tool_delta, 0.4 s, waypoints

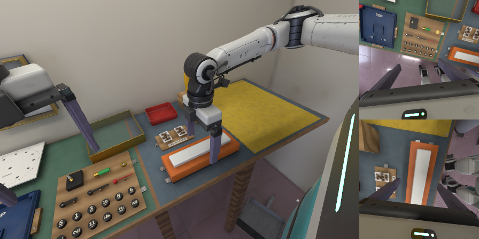R 37 406 371, 1 100 0, 44 -1 -90, 128. L -243 230 177, 0 100 0, 67 0 75, 128. Base. Camera 474, -5 62 78, 100 9 0

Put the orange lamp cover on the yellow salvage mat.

R500499538501499500482 L500500500
